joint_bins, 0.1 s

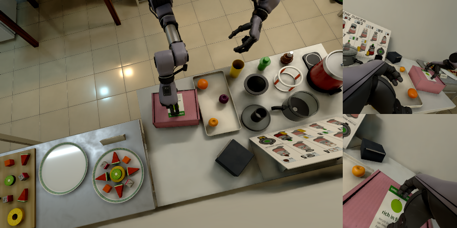R joints 9 -7 87 -13 -57 13, 550 -234 108, 5 3 -100, 98 -18 5, 68, tips 15 5 124, 24 88 126, 5 88 125, -11 40 66, -27 38 59. L joints -24 3 122 54 -56 11, 356 101 172, 1 -85 -53, -100 -2 0, 58, tips 15 -10 124, 24 -83 125, 5 -83 125, -11 -40 66, -27 -37 60. Torso joints 559. Base. Camera 867 -240 938, -31 -3 -95, 23 97 -10

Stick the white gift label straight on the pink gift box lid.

128 128 128 128 128 128 181 128 128 128 128 128 128 128 128 128 128 128 128 128 128 128 128 128 128 128 128 128 153 128 128 128 128 128 128 128 128 128 128 128 128 128 128 128 128 128 128 128
